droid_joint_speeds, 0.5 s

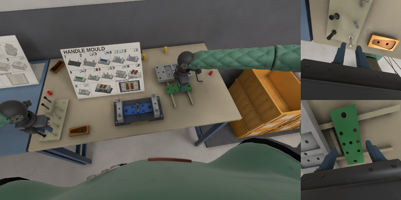R joints 64 55 -97 111 -116 70 -30, 633 -268 910, 1 0 -100, -100 -4 -1, 74. L joints 53 85 -93 129 60 -62 52, 438 460 950, 0 0 -100, 0 -100 0, 26. Torso joints 913. Base. Head -9 60. Camera 127 -9 1656, 49 -8 -87, -15 -99 0

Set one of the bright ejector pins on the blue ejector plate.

[0.00, 0.00, 0.00, 0.00, 0.00, 0.00, 0.00, 0.33, -0.05, -0.05, -0.02, -0.06, -0.06, 0.05, 0.02, 0.76, 0.000, 0.000, 0.000, 0.000, 0.00, 0.00]
